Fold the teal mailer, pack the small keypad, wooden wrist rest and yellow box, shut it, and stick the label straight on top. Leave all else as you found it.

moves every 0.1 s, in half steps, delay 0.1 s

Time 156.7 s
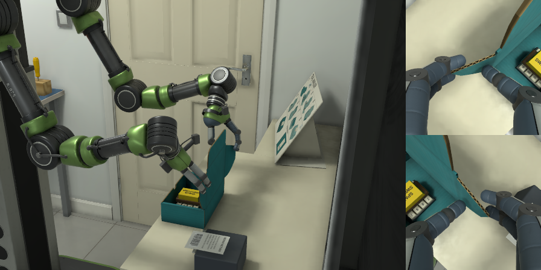C523 R498660530557580518549485414020t500482645i512517646m488522646e396634534 L521660590536581453410516459026t500519646i512483647m488469647e435632643

Rt500505500i500495500 Lt500494500i500506500
Rt500505500i500495500 Lt500493500i500506500
Rt500505500i500495500 Lt500493499i500507499
Rt500505500i500495500 Lt500492499i500508499
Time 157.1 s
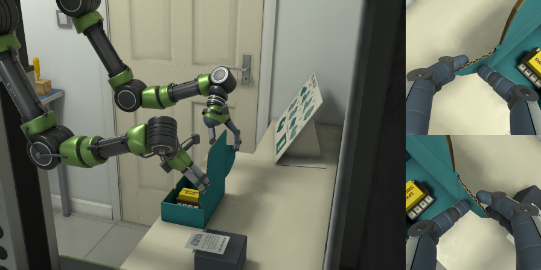C523 R498660530557580518549485414012t500488645i512511647m488522646e396634534 L521660590536581453410516459019t500513647i512486648m488469647e435632643

Rt500505500i500495500 Li500508499
Rt500501499i500499499m500499500 Li500508499
Rt500505497i500495497m500495499 Lt500494497i500507497m500503499
Rt500509495i500492496m500491498 Lt500489495i500511495m500508499
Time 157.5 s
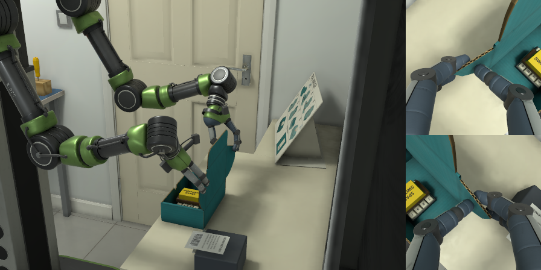C523 R498660530557580518549485414006t500492646i512508647m488522646e396634534 L521660590536581453410516459014t500509647i512487649m488469647e435632643

Rt500511495i500490496m500491498 Lt500485493i500514494m500511498
Rt500510495m500492498 Lt500486493i500514494m500510498
Ri500490496 Li500514494
Lt500490495i500514494
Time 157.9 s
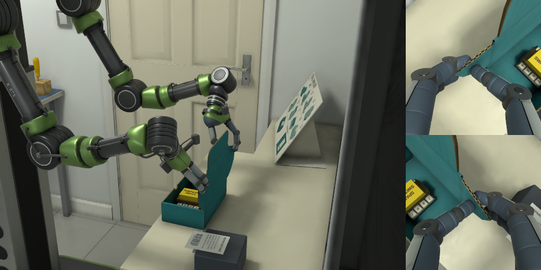C523 R498660529557580518549485414002t500494644i512507646m488519646e396634534 L521660590536581453410516459006t500504644i512489648m488474646e435632643

Rt500509496m500493498
R495498504502504506500 L490498500501494504500
R488496511506514515500 L477496502503484515500
R483496517509524526500 L462496502505474524500
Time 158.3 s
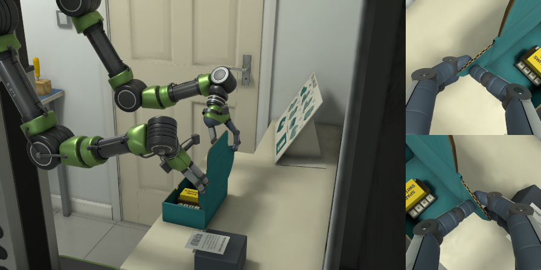C523 R498660529556581518548485414002t500495644i512507646m488519646e397634534 L520660590536581454411515458004t500503644i512490647m488474646e435632643

R479496522509530530500 L455496503505468528500
R480496524508532529500i500490496m500491497 L456498500504466526500
R483498524507536520500 L464498494505464521500t500494497i500514494m500508498
R488498524504540509500 L471500491503462515500m500506499
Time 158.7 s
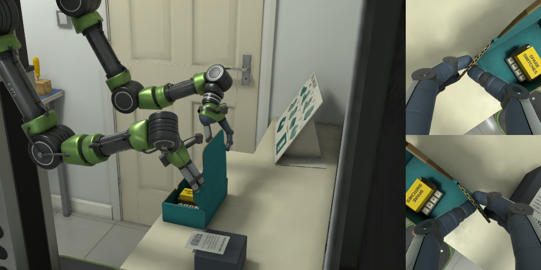C523 R495660532545588514535496407001t500496644i512507646m488520646e397634535 L515659591531587462418505443001t500501643i512490647m488476645e431634643

R489500523502544503500 L476498488502458506500m500503499
R490500524502546499500 L479500488498456501500i500516493m500501500
R490500524502546496500 L479500488496456498500
R492500523501546494500 L481502487495456496500t500495498m500502500
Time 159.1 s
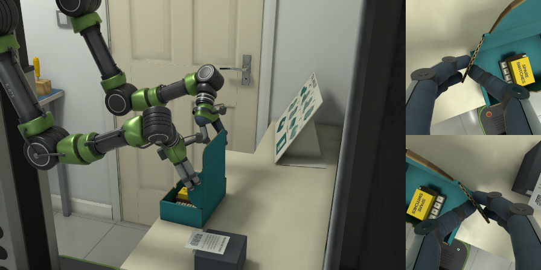C523 R493660534544590504512499401000t500496644i512507646m488519646e392637538 L511660590533590472434501425000t500501643i512489647m488479645e425636643

R495500523501546494500 L481502487496456495500
R495502523501544492500 L481502487495454494500
R492502523501544492500t500507497i500488495m500493498 L481504487494456495500
R489504523502544489500 L479506488493456493500t500494497
